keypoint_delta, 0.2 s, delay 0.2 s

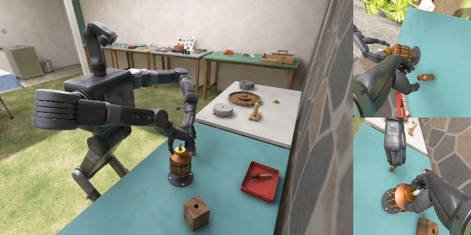R 0 521 641, 0 100 -1, 87 1 49, 54, tips 15 13 124, 21 81 126, 4 81 126, -13 81 121, -28 84 110. L 66 586 810, 37 89 -29, 61 0 79, 40, tips 15 -19 124, 21 -74 125, 4 -75 125, -13 -75 122, -28 -77 109. Base. Camera 688, -1 49 87, 100 2 0

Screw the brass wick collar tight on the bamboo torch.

R500501497531499476469499525t500499500i500500500m500501500r500500500 L500500499503501504497501497t500500500i500500500m500500500r500500500l500500500 B500500500
